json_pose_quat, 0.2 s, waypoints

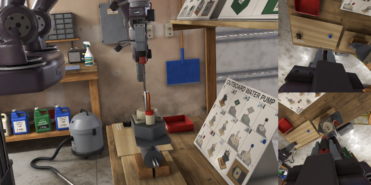R 413 -70 435, -1 0 -100, -33 -94 1, 31. L 437 184 284, 0 0 -100, 1 -100 0, 19. Base. Camera 267 -1110 533, 12 97 -23, 99 -14 -7
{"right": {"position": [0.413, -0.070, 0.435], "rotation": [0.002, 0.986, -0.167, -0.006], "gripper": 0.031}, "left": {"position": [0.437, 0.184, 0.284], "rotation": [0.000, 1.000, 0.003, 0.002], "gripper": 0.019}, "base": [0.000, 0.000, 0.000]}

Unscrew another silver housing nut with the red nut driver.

{"right": {"position": [0.426, -0.072, 0.435], "rotation": [0.004, 0.911, -0.412, -0.004], "gripper": 0.022}, "left": {"position": [0.437, 0.184, 0.283], "rotation": [0.000, 1.000, 0.002, 0.001]}}
